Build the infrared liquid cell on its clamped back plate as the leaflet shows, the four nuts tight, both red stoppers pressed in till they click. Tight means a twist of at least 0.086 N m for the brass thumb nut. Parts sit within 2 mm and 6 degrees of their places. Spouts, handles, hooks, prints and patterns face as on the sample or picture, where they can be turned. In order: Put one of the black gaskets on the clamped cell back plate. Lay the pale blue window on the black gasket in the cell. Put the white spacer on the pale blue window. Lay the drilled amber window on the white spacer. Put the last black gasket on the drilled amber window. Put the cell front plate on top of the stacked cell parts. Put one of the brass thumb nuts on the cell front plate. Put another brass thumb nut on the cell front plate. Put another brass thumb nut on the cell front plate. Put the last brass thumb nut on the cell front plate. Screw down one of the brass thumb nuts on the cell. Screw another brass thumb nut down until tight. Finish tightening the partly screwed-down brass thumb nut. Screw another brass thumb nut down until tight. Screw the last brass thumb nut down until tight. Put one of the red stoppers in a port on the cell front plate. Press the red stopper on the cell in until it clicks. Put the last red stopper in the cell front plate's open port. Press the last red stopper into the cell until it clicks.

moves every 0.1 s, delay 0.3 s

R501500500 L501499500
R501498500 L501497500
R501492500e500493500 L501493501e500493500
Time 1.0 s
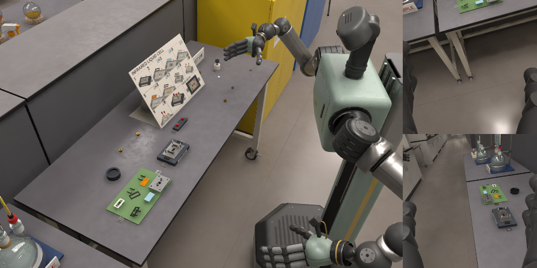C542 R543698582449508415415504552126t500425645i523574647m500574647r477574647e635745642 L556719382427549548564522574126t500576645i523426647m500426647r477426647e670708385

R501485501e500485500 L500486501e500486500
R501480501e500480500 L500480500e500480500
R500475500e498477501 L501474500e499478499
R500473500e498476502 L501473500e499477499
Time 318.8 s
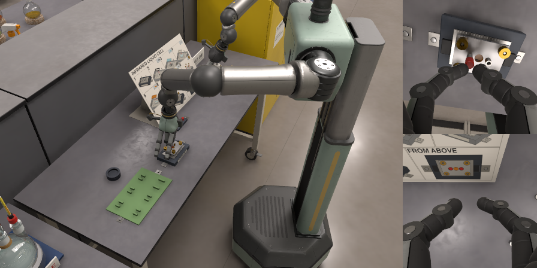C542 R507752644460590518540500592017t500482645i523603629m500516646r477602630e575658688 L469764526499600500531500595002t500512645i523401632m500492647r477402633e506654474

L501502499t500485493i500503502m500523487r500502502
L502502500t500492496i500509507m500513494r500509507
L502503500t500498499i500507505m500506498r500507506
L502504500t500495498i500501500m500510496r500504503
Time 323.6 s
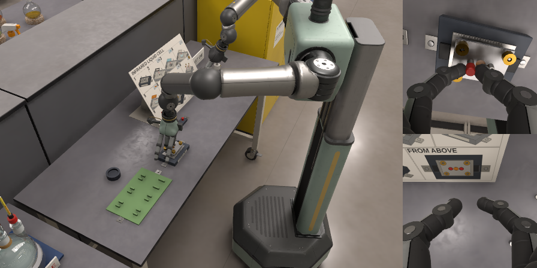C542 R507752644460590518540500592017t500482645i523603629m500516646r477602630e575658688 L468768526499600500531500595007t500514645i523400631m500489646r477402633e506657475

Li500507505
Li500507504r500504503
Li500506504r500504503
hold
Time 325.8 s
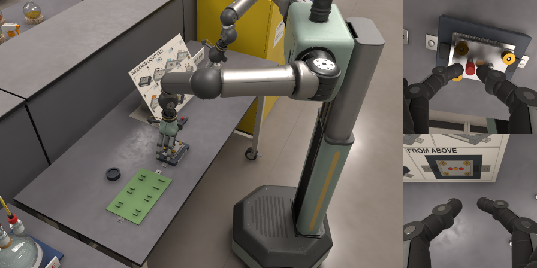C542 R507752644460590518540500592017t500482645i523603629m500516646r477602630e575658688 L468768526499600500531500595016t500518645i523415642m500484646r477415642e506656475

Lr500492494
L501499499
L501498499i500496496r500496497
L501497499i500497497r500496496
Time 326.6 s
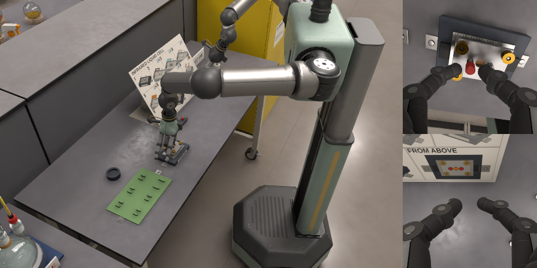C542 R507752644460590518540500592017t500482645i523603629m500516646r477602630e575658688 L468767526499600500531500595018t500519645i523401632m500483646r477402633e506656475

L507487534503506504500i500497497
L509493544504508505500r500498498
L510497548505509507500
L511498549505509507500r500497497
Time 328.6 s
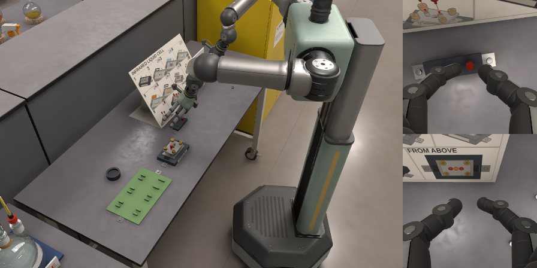C542 R507752644460590518540500592017t500482645i523603629m500516646r477602630e575659688 L478771582474594522564500577018t500519645i523397629m500483646r477397629e507662505

L500510499
L501510499
L501508499
L501504499
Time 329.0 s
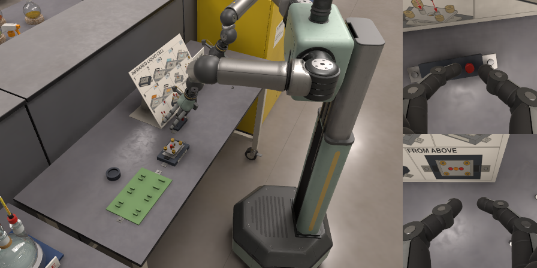C542 R507752644460590518540500592017t500482645i523603629m500516646r477602630e575659688 L478775583474594522564500577018t500519645i523397629m500483646r477397629e507664506

hold
hold
Lt500498500m500501500
Lt500495500m500504500
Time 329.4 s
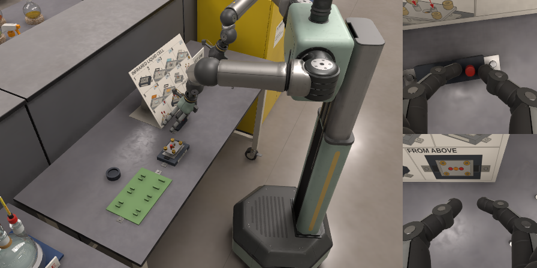C542 R507752644460590518540500592017t500482645i523603629m500516646r477602630e575659688 L478778583474594522564500577019t500519645i523397629m500483646r477397629e507667507

Lt500497500
Lt500500499m500504500
Lt500500499m500504500
Lm500504500
Lm500504501
Lm500504500
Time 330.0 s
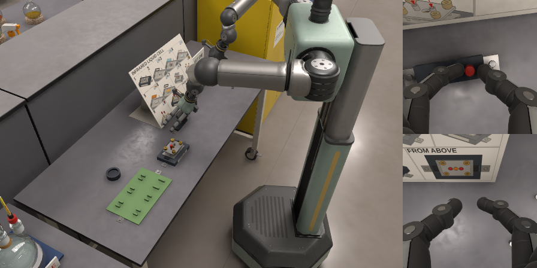C542 R507752644460590518540500592017t500482645i523603629m500516646r477602630e575659688 L478778583474594522564500577014t500518646i523397629m500486646r477397629e507667507

Lt500497499m500502499r500501501
Lt500494498i500504504m500506497r500505504
Lt500493498i500506505m500506497r500506505
Lt500494498i500506505m500505498r500506505
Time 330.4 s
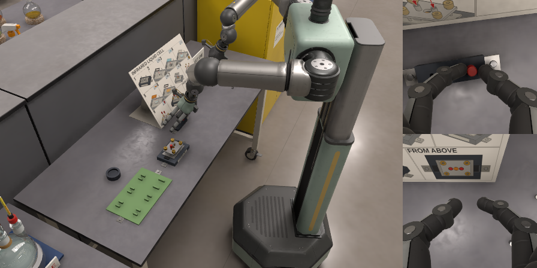C542 R507752644460590518540500592017t500482645i523603629m500516646r477602630e575659688 L478778583474594522564500577012t500520645i523397629m500490647r477397629e507667507

Lt500496499i500506505m500502499r500506505
Li500506504r500506505
Lr500505504
Li500502501m500503499r500503502
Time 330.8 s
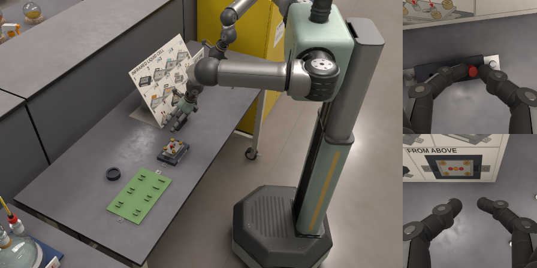C542 R507752644460590518540500592017t500482645i523603629m500516646r477602630e575659688 L478778583474594522564500577010t500519645i523402633m500491646r477402633e507667507

Li500502501r500500499
hold
Lr500501500
L501498499
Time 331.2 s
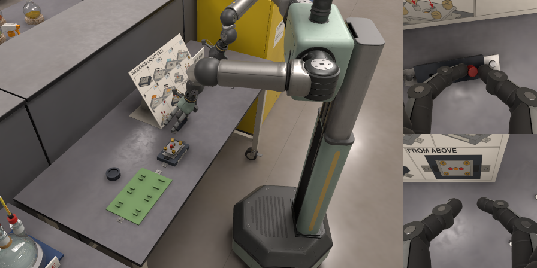C542 R507752644460590518540500592017t500482645i523603629m500516646r477602630e575659688 L478778583474594522564500577011t500519645i523408637m500490646r477408638e507667507

L501496499
L501494499
L501493499
L501492499
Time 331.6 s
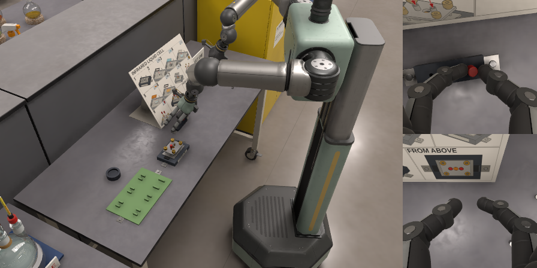C542 R507752644460590518540500592017t500482645i523603629m500516646r477602630e575659688 L478778583474594522564500577011t500519645i523409638m500490646r477409637e507667507

L501492500
hold
hold
hold
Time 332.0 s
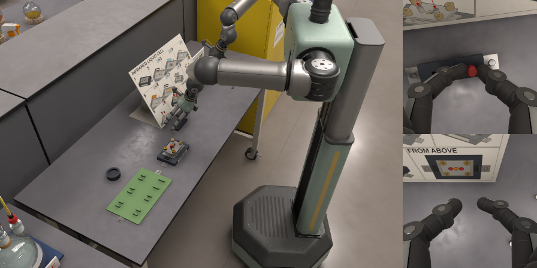C542 R507752644460590518540500592017t500482645i523603629m500516646r477602630e575659688 L478776582474594522564500577009t500517645i523409638m500490646r477409638e507665506

L501494498500497499500
L501488498500492498500
L500482496500486497500
L500479492499481496500
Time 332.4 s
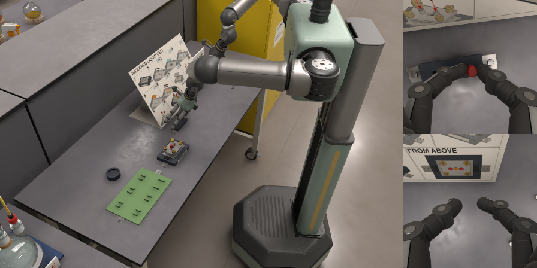C542 R507752644460590518540500592017t500482645i523603629m500516646r477602630e575659688 L478774583474594522564500577009t500517645i523409638m500490646r477409638e507664506

L499478486499477496500
L498480480500474496500
L498485475500472496500t500497499m500504499r500501501
L498490472499471497500t500496499i500502501m500505499r500502502
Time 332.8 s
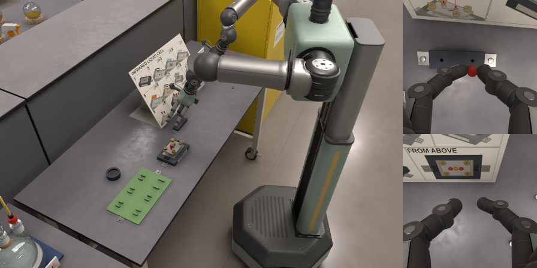C542 R507752644460590518540500592017t500482645i523603629m500516646r477602630e575659688 L478767580474595516544497590009t500517645i523409638m500490646r477409638e507662506

L498495472499472498500i500503502m500506498r500503502
L498498473499472499500t500495498i500505503m500508497r500505503
L498499473499472499500i500505503r500505503
L498499473500472500500i500505503r500505503
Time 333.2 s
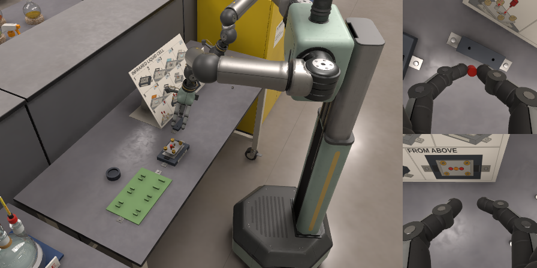C542 R507752644460590518540500592017t500482645i523603629m500516646r477602630e575659688 L476761569474597504503496600009t500517645i523410639m500490647r477410639e506660501

L498499472499472501500e499502496
Re498500501 L498500472499472502500t500496499e501495499
L498499473499472503500e500489501
L497499472499472503500e500489501
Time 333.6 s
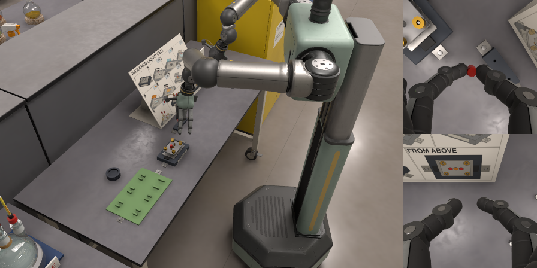C542 R507752644460590518540500592017t500482645i523603629m500516646r477602630e575659688 L475761558475597493462497592008t500516644i523416642m500490646r477416642e506662498

L498501470499472504500e501492502
L497501470499473505500e500493499
L498503473499476505500e500499498
L498505477499479504500e500500499
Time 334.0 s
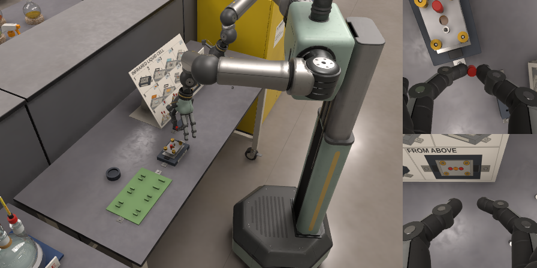C542 R507752644460590518540500592017t500482645i523603629m500516646r477602630e575658688 L474761545477596482427495568008t500516644i523417643m500490646r477417643e505658497

L499508483499485503500m500507497e500502503
L499506491499492503500t500498499i500498499m500505498r500498499e501502507
L501505497500497501500i500496498r500496497e501501507
L502502499500499500500i500495497r500495497e500503502
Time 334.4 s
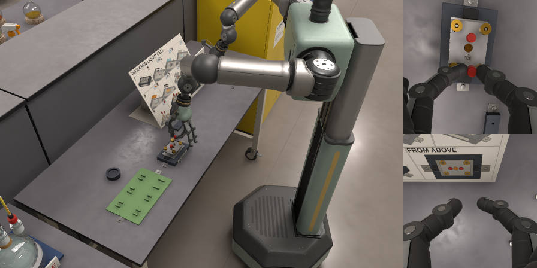C542 R507752644460590518540500592017t500482645i523603629m500516646r477602630e575659688 L473763534478594473409490540008t500516644i523417643m500490646r477417643e505657495

Li500495497r500495497e500501501
hold
hold
hold
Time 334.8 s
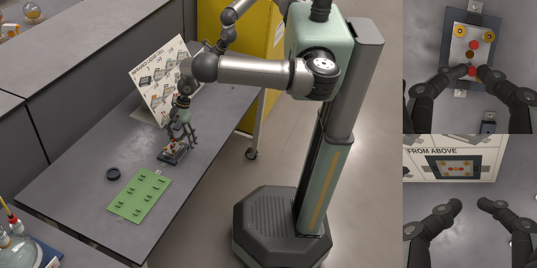C542 R507752644460590518540500592017t500482645i523603629m500516646r477602630e575658688 L473765533478593471407489535009t500517644i523413641m500490646r477413640e506657497

L500499498499500498500
L500500498499500496500i500499499r500499499
L500501498499500496500
L500502498499500496500
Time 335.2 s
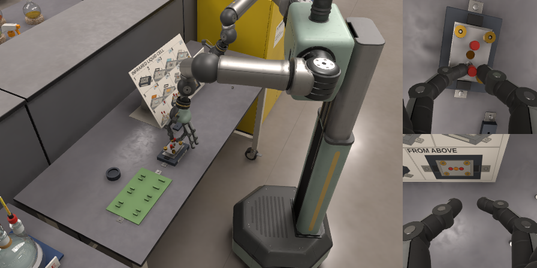C542 R507752644460590518540500592017t500482645i523603629m500516646r477602630e575658688 L473765533478593471407489535009t500517644i523411639m500490646r477411639e506657497

L500503498
L501503499
L501503499
L501503499
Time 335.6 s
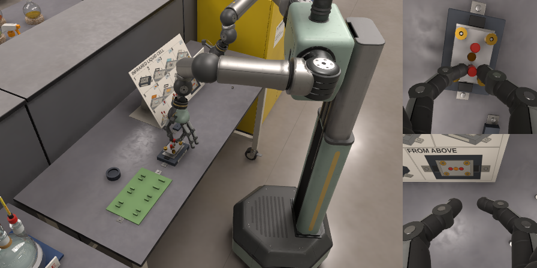C542 R507752644460590518540500592017t500482645i523603629m500516646r477602630e575658688 L472766533484594469406496535009t500517644i523410638m500490646r477410638e506658498

L501503499
L501502499
L501501499
hold
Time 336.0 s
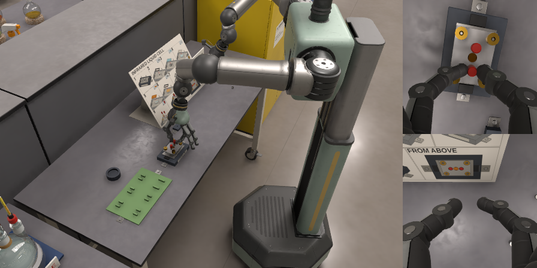C542 R507752644460590518540500592017t500482645i523603629m500516646r477602630e575658688 L472768533484594469406496535009t500517644i523410638m500490646r477410638e506659499

hold
Lt500499500m500502499
L501499499t500499500m500500501
Lt500501500m500499500
Lt500501500
L501498498t500502500m500499499
L501497499t500502500m500498500
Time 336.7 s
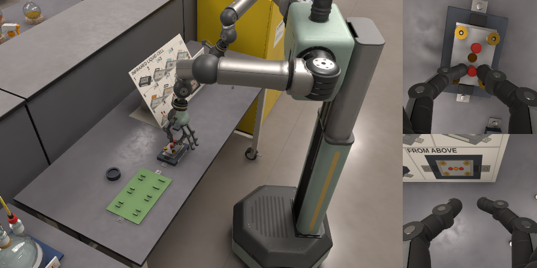C542 R507752644460590518540500592017t500482645i523603629m500516646r477602630e575658688 L472768533484594469407496535010t500517644i523410638m500489647r477410638e506659499

L501494499t500503500m500497500
L501492499501500499500i500496498m500496500r500496498
L500492498506500496500i500492495m500495500r500492495
L500494497511500494500t500500501i500491494r500491493
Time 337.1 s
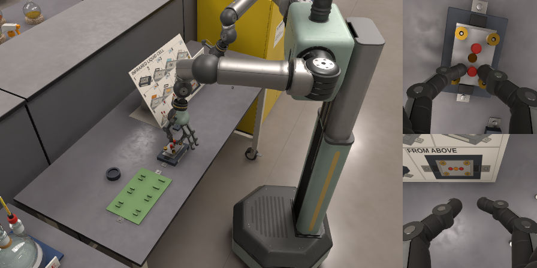C542 R507752644460590518540500592017t500482645i523603629m500516646r477602630e575658688 L472768533484594469406496535012t500518645i523410638m500489646r477410638e506659499

L500495496514500493500t500499500i500493494r500493494
L499495497514500493500i500495496r500495496
L498495498514500493500r500496497
L498496499512500494500t500499500i500496496
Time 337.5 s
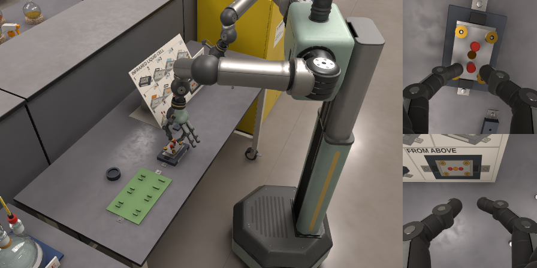C542 R507752644460590518540500592017t500482645i523603629m500516646r477602630e575658688 L472765533489597477406498535019t500521645i523403634m500484647r477403634e505657492

L499498499507500497500i500497497
L500499499503500499500
hold
hold
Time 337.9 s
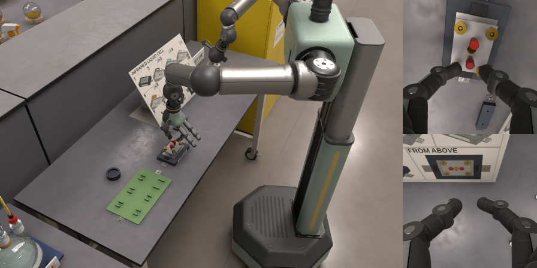C542 R507752644460590518540500592017t500482645i523603629m500516646r477602630e575658688 L471763532499600497406500535019t500520645i523399631m500483647r477398629e505657478

hold
hold
hold
L502500498
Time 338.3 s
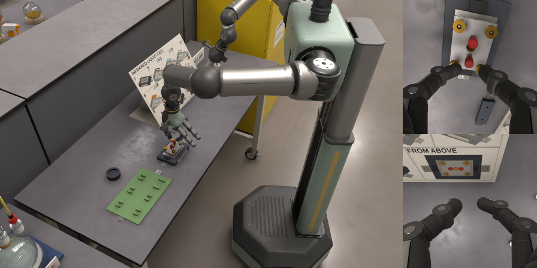C542 R507752644460590518540500592017t500482645i523603629m500516646r477602630e575658688 L471763533500600499406500535019t500519645i523400632m500483647r477398629e506657477

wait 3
Lt500497500m500504500
L501500499t500495500m500505500
Lm500505500
L501501500t500495500m500505500
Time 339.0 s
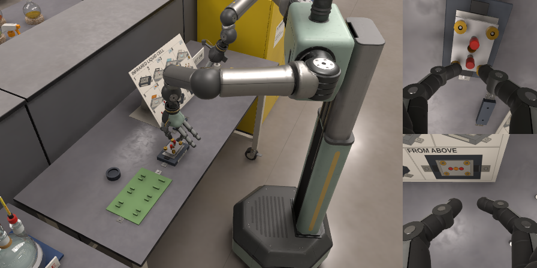C542 R507752644460590518540500592017t500482645i523603629m500516646r477602630e575658688 L471763532500600499406500535019t500519645i523400632m500483647r477398629e506657477

Lt500495500m500505500
Lt500495500m500505500
L501500499t500495500m500505500
Lt500495500m500505500
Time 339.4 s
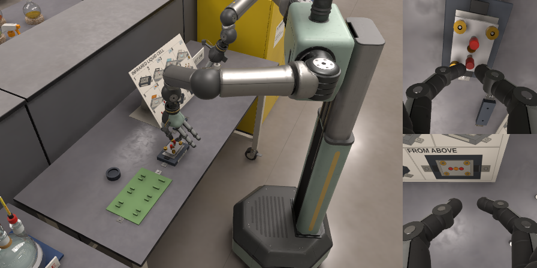C542 R507752644460590518540500592017t500482645i523603629m500516646r477602630e575658688 L471764532500600499406500535008t500514645i523400632m500489647r477398629e506658477

L501501499t500495500
L501502499t500496498i500498498m500507497
L502503499t500488494i500500499m500520490r500502502
L501503499t500495497i500507505m500510495r500508506
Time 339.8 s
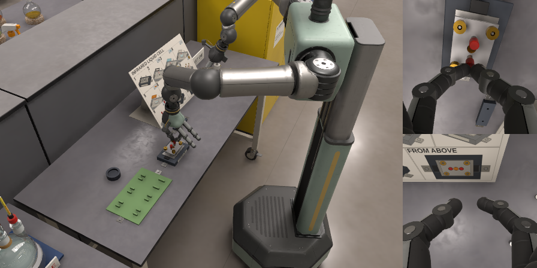C542 R507752644460590518540500592017t500482645i523603629m500516646r477602630e575658688 L471764532500600499406500535000t500509645i523400632m500493647r477398629e506658477

L500503499t500490495i500504503m500518491r500508506
L500504499t500490495m500519490r500505504
L500505499t500489495i500496497m500520490r500505504
L500507499t500488494m500521489
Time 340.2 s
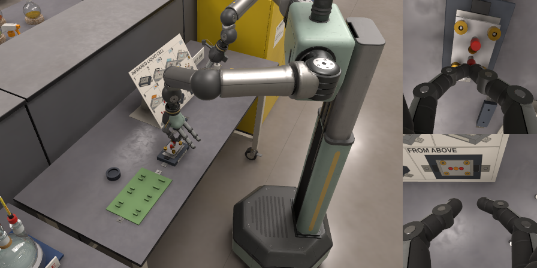C542 R508752644460590518540500592017t500482645i523603629m500516646r477602630e575658688 L472765532500600499406500535000t500507644i523408638m500494646r477404634e506659477

L501508499m500522488r500503502
L501509499t500487493m500523487r500500499
L501510499t500486493m500524487r500499499
L501511499t500485493m500526486r500501501
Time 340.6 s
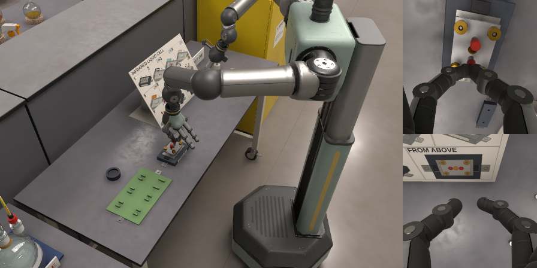C542 R508752644460590518540500592017t500482645i523603629m500516646r477602630e575658688 L472765532500600499406500535000t500507644i523407637m500494646r477408638e505659477

Lt500485492m500527485r500502502
Lt500484492i500499499m500528484r500503502
Lt500483491m500529483r500501500
hold
